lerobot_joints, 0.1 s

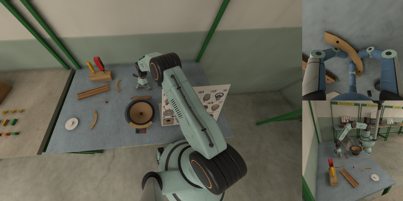R joints -19 65 65 -2 46 86, 591 214 -2, -1 0 -100, 41 -91 0, 27, tips 0 -21 131, 20 12 131, -18 9 131. Torso joints 317. Base. Camera 33 203 751, 48 -5 -87, -10 -99 0
{"j1.pos": -19.4, "j2.pos": 65.2, "j3.pos": 64.6, "j4.pos": -1.9, "j5.pos": 46.5, "j6.pos": 86.4, "grip.pos": 19, "thumb_x.pos": 0.0, "thumb_y.pos": -21.0, "thumb_z.pos": 130.8, "index_x.pos": 19.7, "index_y.pos": 11.5, "index_z.pos": 130.7, "middle_x.pos": -18.2, "middle_y.pos": 9.5, "middle_z.pos": 130.8, "t1.pos": 316.7, "forward.pos": 0.0, "left.pos": 0.0, "turn_left.pos": 0.0}

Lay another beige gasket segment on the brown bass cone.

{"j1.pos": -19.4, "j2.pos": 64.4, "j3.pos": 65.0, "j4.pos": -1.9, "j5.pos": 46.9, "j6.pos": 86.5, "grip.pos": 9, "thumb_x.pos": 0.0, "thumb_y.pos": -20.1, "thumb_z.pos": 130.8, "index_x.pos": 15.9, "index_y.pos": 8.7, "index_z.pos": 129.5, "middle_x.pos": -17.1, "middle_y.pos": 10.0, "middle_z.pos": 130.1, "t1.pos": 316.6, "forward.pos": 0.0, "left.pos": 0.2, "turn_left.pos": 0.0}
